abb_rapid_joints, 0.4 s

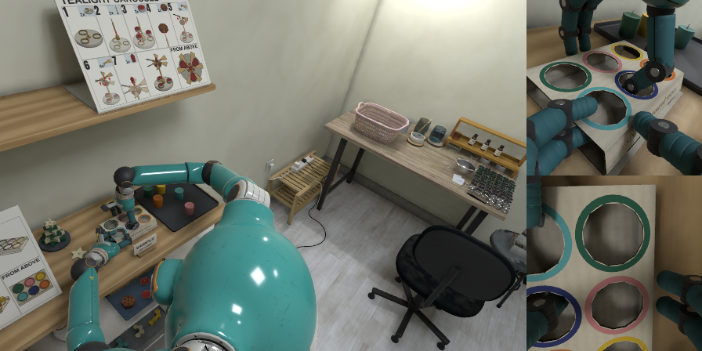R joints 41 61 -31 98 58 -90 64, 485 -369 826, 15 -9 -98, 85 -50 17, 69, tips 0 -45 146, 12 42 147, -12 42 147. L joints 60 1 -54 58 -87 32 -137, 455 -282 833, 7 -92 -39, -97 -15 19, 28, tips 0 24 145, 12 -21 146, -12 -22 146. Torso joints 476. Base. Camera -23 463 1807, 2 -80 -60, -97 -16 17
T_ROB_R: MoveAbsJ [41.5,60.6,-31.5,97.6,58.1,-89.5,63.7], vmax, fine, tool0;
T_ROB_R: g_MoveTo 69.4;
T_ROB_R: Set_thumb [0.0,-44.7,145.7];
T_ROB_R: Set_index [11.5,41.7,146.6];
T_ROB_R: Set_middle [-11.5,41.9,146.6];
T_ROB_L: MoveAbsJ [59.6,1.2,-54.1,58.1,-87.2,32.4,-136.9], vmax, fine, tool0;
T_ROB_L: g_MoveTo 28.1;
T_ROB_L: Set_thumb [0.0,23.7,145.4];
T_ROB_L: Set_index [11.5,-21.4,146.5];
T_ROB_L: Set_middle [-11.5,-21.8,146.2];
Set_torso [476.0];
Set_base [0.0,0.0,0.0];

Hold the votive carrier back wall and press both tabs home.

T_ROB_R: MoveAbsJ [40.8,60.6,-31.9,98.0,57.0,-88.9,64.0], vmax, fine, tool0;
T_ROB_R: g_MoveTo 71.1;
T_ROB_R: Set_thumb [0.0,-45.7,145.7];
T_ROB_R: Set_index [11.5,42.2,146.6];
T_ROB_R: Set_middle [-11.5,42.3,146.6];
T_ROB_L: MoveAbsJ [59.9,0.7,-53.6,56.8,-86.5,32.8,-138.1], vmax, fine, tool0;
T_ROB_L: g_MoveTo 27.6;
T_ROB_L: Set_thumb [0.0,23.2,145.4];
T_ROB_L: Set_index [11.5,-21.5,146.5];
Set_base [0.0,0.1,0.0];
